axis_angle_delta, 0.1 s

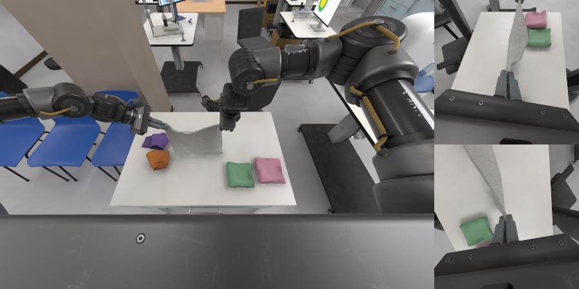R 515 -21 1065, 26 17 -95, 96 0 27, 3. L 514 223 1061, 19 -70 -68, -97 0 -26, 3. Base. Camera 120 0 1542, 53 0 -85, 0 -100 0

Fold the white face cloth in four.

right position: -1.9 -0.2 -1.9; rotation: -0.04 1.00 0.09 0.9; gripper: 0.0
left position: -1.9 0.1 -1.9; rotation: -0.01 1.00 0.00 1.0; gripper: 0.1
base: 0.0 0.0 0.0
